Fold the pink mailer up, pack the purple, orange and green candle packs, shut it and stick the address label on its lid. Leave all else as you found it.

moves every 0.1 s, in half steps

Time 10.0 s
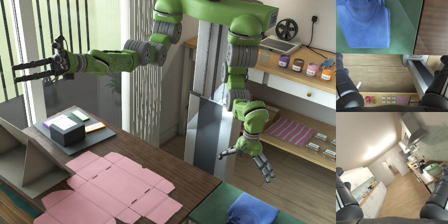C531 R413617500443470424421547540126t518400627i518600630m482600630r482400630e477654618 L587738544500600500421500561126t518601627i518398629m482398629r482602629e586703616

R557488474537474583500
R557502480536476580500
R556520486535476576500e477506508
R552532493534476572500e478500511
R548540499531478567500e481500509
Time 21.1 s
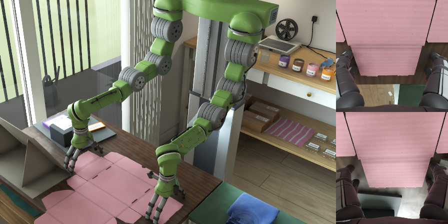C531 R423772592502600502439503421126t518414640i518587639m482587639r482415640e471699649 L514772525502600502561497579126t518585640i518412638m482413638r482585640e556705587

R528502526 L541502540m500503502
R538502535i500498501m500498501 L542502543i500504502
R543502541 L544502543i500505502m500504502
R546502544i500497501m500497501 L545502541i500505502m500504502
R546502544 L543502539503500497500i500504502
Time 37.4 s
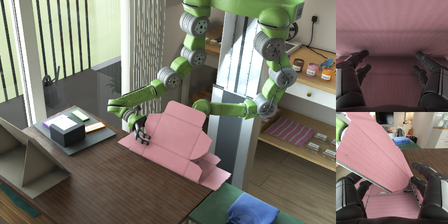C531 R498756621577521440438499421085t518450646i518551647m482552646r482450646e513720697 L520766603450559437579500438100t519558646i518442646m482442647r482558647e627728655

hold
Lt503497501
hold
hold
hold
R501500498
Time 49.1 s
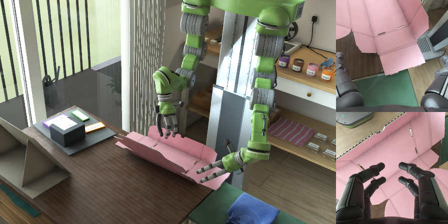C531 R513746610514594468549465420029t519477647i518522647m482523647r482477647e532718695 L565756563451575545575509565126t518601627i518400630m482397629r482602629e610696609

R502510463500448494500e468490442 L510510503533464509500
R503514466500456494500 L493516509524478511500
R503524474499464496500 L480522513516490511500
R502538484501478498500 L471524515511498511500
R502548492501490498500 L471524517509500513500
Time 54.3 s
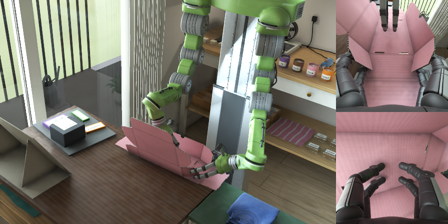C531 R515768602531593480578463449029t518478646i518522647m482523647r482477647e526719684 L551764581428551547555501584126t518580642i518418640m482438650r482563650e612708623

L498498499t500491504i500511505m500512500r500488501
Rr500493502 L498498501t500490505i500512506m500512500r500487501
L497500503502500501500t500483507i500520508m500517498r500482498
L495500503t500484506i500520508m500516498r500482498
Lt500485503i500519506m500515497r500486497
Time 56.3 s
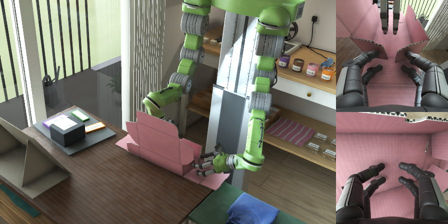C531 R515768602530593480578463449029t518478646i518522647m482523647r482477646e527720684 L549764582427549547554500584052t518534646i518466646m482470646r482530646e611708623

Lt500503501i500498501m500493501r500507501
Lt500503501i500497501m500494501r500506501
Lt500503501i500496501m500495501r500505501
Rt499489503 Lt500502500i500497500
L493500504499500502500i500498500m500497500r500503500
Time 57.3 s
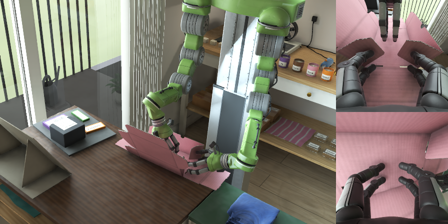C531 R515768602530593480578463449029t518478646i518522647m482523647r482477646e527720684 L541764587424543549555500584079t518548647i518452647m482453647r482547647e610710625

L452502530504500507500t500505500i500494500m500497500r500503500
Rt500489504 L455502529503500505500t500507500i500493500m500496500r500504500
L457502530i500492500m500495500
L457500528i500497500m500496500
L465500523t500499500i500502500m500496500r500503500
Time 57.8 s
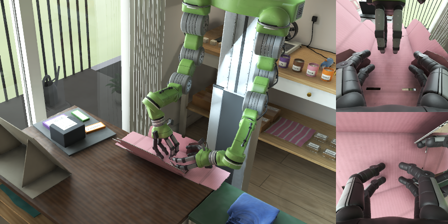C531 R514768602531593480578463449028t518479646i518522647m482523647r482477647e526719684 L530764594423540550555500584093t518555647i518446647m482451647r482549647e607711628

L472500517t500497500
Rr500493502 L483500510t500497500
L490500506t500498500r500502499
Rt499488503 Li500501500m500498499r500502499
hold
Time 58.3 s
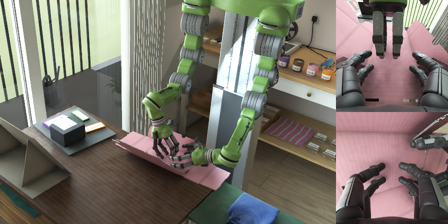C531 R514768602531593480578463449028t518479646i518522647m482523647r482477647e526719684 L527764596423540550555500584087t518551647i518448647m482449647r482551646e606712630

L503500497r500502500
L508500494m500498500r500502500
Rt500488502r500492502 L523500485
L541500472
L559498458499500498500
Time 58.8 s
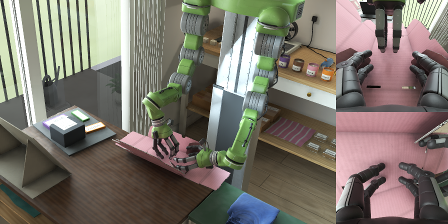C531 R514768602531593480578463449028t518478646i518522647m482523647r482477647e526719684 L533764592423540550554500584087t518551647i518449647m482448646r482551646e607711628

Rr500492502 L576498450496500493500
L583496446493500488500m500500501
L584494444490500485500m500501500r500499500
L569492453490500485500
Rt499488503 L551494466493502488500
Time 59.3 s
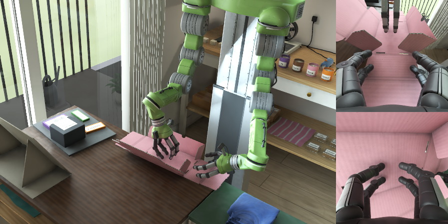C531 R515768602531593479578463449029t518478646i518522647m482523647r482477646e527720684 L553763579427551546554501584086t518551647i518449647m482449647r482552646e612708622

L528498481496502491500m500501500
L510500492
hold
L498500501500500500500
Rt499489503 Lm500499500
Lt500506500i500494500m500494500r500506500
Lt500511500i500488500m500488500r500511500
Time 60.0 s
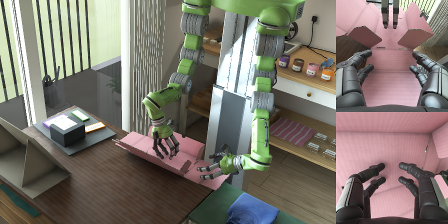C531 R515768602531593480578463449029t518478646i518522647m482523647r482477646e527720684 L556763577429553546554500584088t518552647i518448647m482448647r482552646e613707621

Lt500516500i500484500m500484500r500516500
Lt500516500i500482500m500482500r500518500
Lt500516498i500482497m500482497r500518497
Lt500517494i500483493m500483493r500518493
Lt500515491i500483489m500483489r500517489
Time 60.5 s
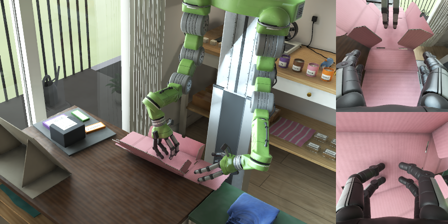C531 R515768602531593480578463449029t518478646i518522647m482523647r482477646e527720684 L556763577429553546554500584126t518577645i518422645m482422644r482578644e613707621

Lt500518487i500481487m500481487r500519487
L500500500t500517486i500480487m500480487r500519487
Lt500514489r500514491
hold
hold
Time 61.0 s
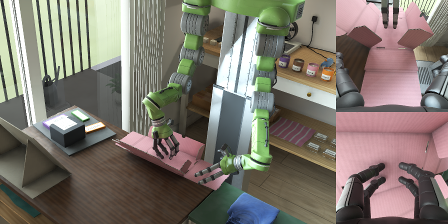C531 R515768602531593480578463449029t518478646i518522647m482523647r482477646e527720684 L556763577429553546554500584126t518601628i518398629m482398629r482600630e613707621

Rt500489503 L490502499500502500500
L478506496501506502500
L459512491503512503500
L442520486505518505500
L435520488504518507500
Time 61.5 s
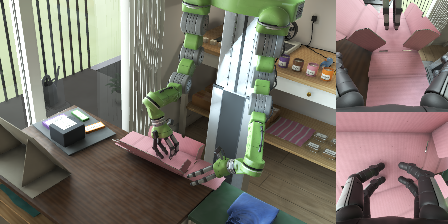C531 R515768602530593479578463449029t518478646i518522647m482523647r482477646e527720684 L549765576432550553561500579126t518601627i518398629m482398629r482601629e608706612

L440514498504514507500
Rt499489504 L451508512505508505500
L459504520507502506500
L470502525504500507500
Rt499489503 L483502524502500507500
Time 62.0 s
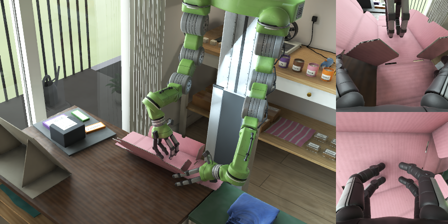C531 R514768602531593480578463449028t519478647i518522647m482523647r482477647e526719684 L537767579433542561567500574126t518601627i518397628m482398629r482601629e601706605

L497502526498500506500
L510504532496502505500
L521506537494504507500
Rr500493502 L524508542492506508500
L520510541493502509500i500502501
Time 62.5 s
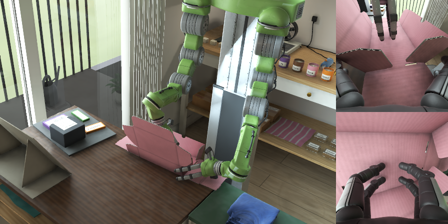C531 R514768602531593480578463449028t518478646i518522647m482523647r482477647e526719684 L539768587432541560568507573126t518601627i518396627m482398629r482601629e605709615

L509508536496496507500i500503502
Rt499489502 L496506528501488504500
L486502521505482504500
L480498513508482500500
L478492506511486497500t500499500m500501500r500499500
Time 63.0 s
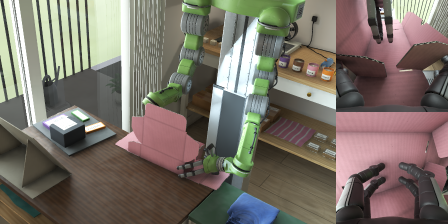C531 R515768602530593480578464449029t518478646i518522647m482523647r482477646e527719684 L538768591423537552558508581126t518601627i518398629m482398628r482601629e609713625

L479492500512492495500t500493505m500507504r500493504
L482492497510496494500t500499500i500499499m500513508r500488508
L486494496505498495500m500513508r500487508
L490496499503500497500m500512508r500488508
Li500499499m500511508r500493505
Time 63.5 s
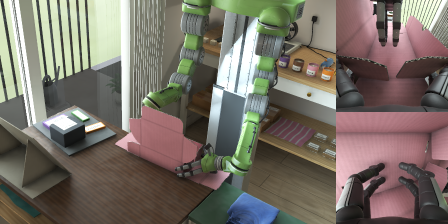C531 R514768602530593480578464449029t518478646i518522647m482523647r482476647e527719684 L536766591422536551554500584126t518600627i518399629m482412638r482589637e608712625

Rr500494502 Lt501494505i500507506m500507504r500491505
L495500503i500508506m500505502
Lm500506502r500490504
Lt500498501i500505503m500506502r500491504
Li500502501m500506503
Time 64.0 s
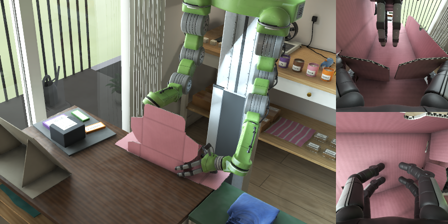C531 R514768602530593480578464449029t518478646i518522647m482523647r482476647e526719684 L536766591422536551555500584126t518595632i518404633m482415639r482586639e608712625

Rt499491503r500495502 Li500502501m500508503r500492504
Lt500499501i500502502m500509504r500490505
Lt500497503i500506505m500508504r500489505
Lt500496503i500507505m500509504r500488506
Rt500490503 Lt500496502i500509505m500510504r500487506
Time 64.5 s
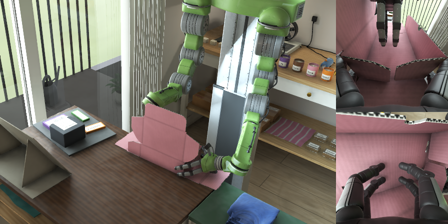C531 R514768602530593480578464449029t518478646i518522647m482523647r482477647e526719684 L536766590422536551555500584126t518592633i518406635m482417640r482585639e608712625

Lt500496502i500509505m500511505r500486506
Lt500496502i500509506m500512505r500485507
Li500509506m500513506r500483507
Lt500497502i500511506m500515506r500482507
Lt500497502i500513507m500516506r500480508
L495502505t500496502i500513507m500517506r500478508
R503514503 Lt500495502i500513507m500519506r500476508
R506508502i500501500 Lt500495503i500514508m500520507r500475509
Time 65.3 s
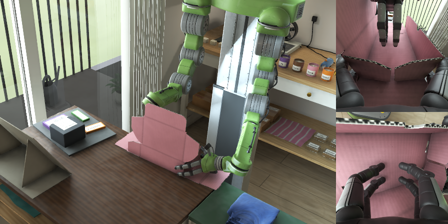C531 R514767602530593480578464449029t518478646i518522647m482523647r482476647e526719684 L536766590422536551554500584126t518586636i518411637m482420641r482584639e608712624

R508494500t499484502i500506500m500506500r500489502 Lt500495503i500516508m500522507r500473509
R508478500t499478500i500512500m500512500r500483500 Lt500495503i500517509m500524508r500471510
R503454503497498497500t500474498i500516500m500517500r500480499 Lt500493504i500518509m500525508r500469510
R498428506i500518500m500518500r500485498 Lt500492504i500518509m500526508r500467510
R488412513497500495500t501491499i500519500m500519500r500487499 L499502504i500519509m500528508r500465510
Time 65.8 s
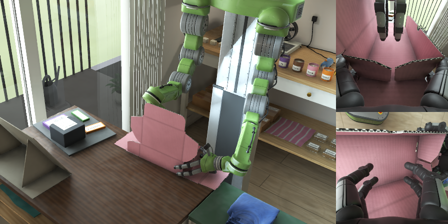C531 R515758602532592479578462450072t518449646i518538647m482538647r482456647e526717684 L535766590422536551555500584126t518586637i518412638m482421641r482584639e608712625

R476406520498502493500t500493500i500519500m500519500r500487499 L498502501500502500500t500491504i500520509m500529508r500464510
R456414532496504493500t500490501i500519500m500519500r500485500 L494502498501506498500t500490504i500522510m500531508r500462510
R438430543494508490500t500488501i500519500m500519500r500483500 L489502493499510498500i500523510m500533508r500460510
R427452553496514484500t500484500i500519499m500518499r500482499 L488502492499512498500t500490504i500524510m500535508r500458510
R424472556500522479500t500485498i500518496m500518496r500482496 L489502493499510498500t500490505i500525510m500537508r500456510
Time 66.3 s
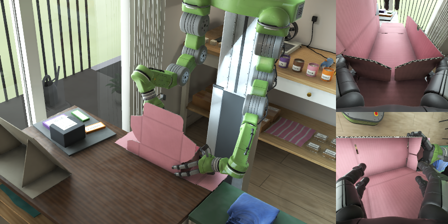C531 R503738610538589473571454447118t518433647i518567647m482567647r482433647e521708687 L533766589425535555559500581126t518583637i518414639m482421641r482583640e605711620

R431488556509534474500t500483494i500518493m500518493r500482493 L492502498t500489505i500526511m500539508r500454510
R444502551520546466500t500484491i500518490m500518490r500482490 Lt500488506i500527511m500540508r500455510
R454510546527552462500t500486491 L499502502500502500500t500487506i500528511m500541508r500453510
R457516544530556458500t500490494 Lt500486506i500529511m500543508r500451510
R457518542531558457500t500496497e470486510 Lt500486506i500530511m500544508r500450510
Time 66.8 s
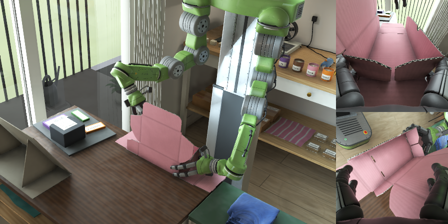C531 R489739622551580469527450418126t518410637i518590637m482589637r482411637e514701692 L532766588426535557561500579126t518583637i518415639m482421642r482583640e604710617

R459520543531558457500i500501499
R459518545530558458500m500501499
R459518545532558459500
R459518543530558458500m500503498 Li500528511
R462518539530556458500t500502501i500498501m500502499r500501501
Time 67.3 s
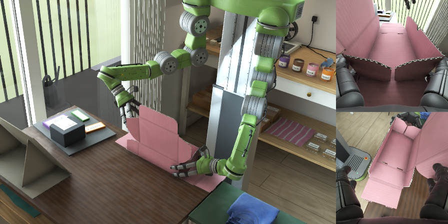C531 R478743633561567459464477409126t518409636i518590636m482589637r482410636e507697696 L532766588426535557561500579126t518583637i518416639m482421642r482583640e604710617

R470518533525546463500t500506504i500494504m500496503r500506504
R477518523516532473500 Li500527511r500449510
R488520513507520481500t500504503i500495504m500495504r500506504
R495520503501510490500t500500501i500499501m500498501r500501501
R501522498496502493500t500505503i500490505m500490505r500510505
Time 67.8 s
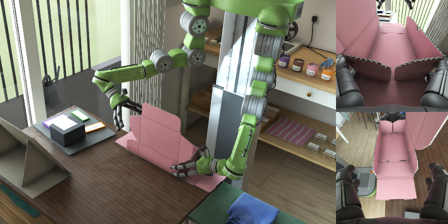C531 R473748638564558450438501421126t518415640i518584641m482585640r482416640e503697699 L532766588426535557561500579126t518583637i518415639m482421642r482583640e604710617

R501520496493500494500t500502501i500498501m500498501r500502501
R501522496493500494500t500505502i500491504m500492504r500508504 Lm500543508r500448510
R501520496495500495500t500499500i500503499m500503499r500497499
R501520496495500495500t500499500
R501520496493500494500i500505498e488522497 Li500527510r500447509e499498498
